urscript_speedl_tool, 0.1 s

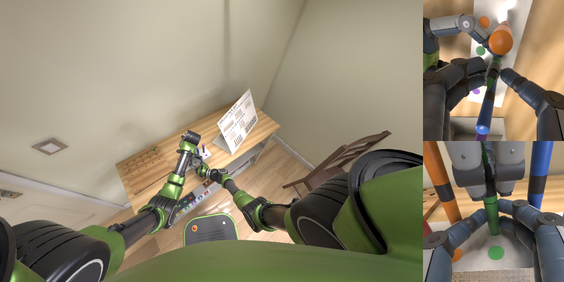R -125 874 425, -59 11 80, 81 0 59, 8, tips 0 -14 145, 12 11 146, -12 11 146. L -129 828 431, 8 99 -9, -65 12 75, 18, tips 0 17 145, 12 -19 147, -12 -17 146. Base. Camera 939, 0 84 54, 100 0 0

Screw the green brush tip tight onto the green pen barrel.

speedl(in_tool([0.000, 0.000, 0.000, 0.00, 0.00, 0.00]), a=5) # right
rq_move(255) # right
set_thumb([0.000, 0.000, 0.000]) # right
set_index([0.000, 0.000, 0.000]) # right
set_middle([0.000, 0.000, 0.000]) # right
speedl(in_tool([0.003, 0.002, 0.004, -0.04, -0.21, -1.81]), a=5) # left
rq_move(235) # left
set_thumb([0.000, 0.000, 0.000]) # left
set_index([0.000, 0.010, 0.000]) # left
set_middle([0.000, 0.000, 0.000]) # left
set_base([0.000, 0.000, 0.00])
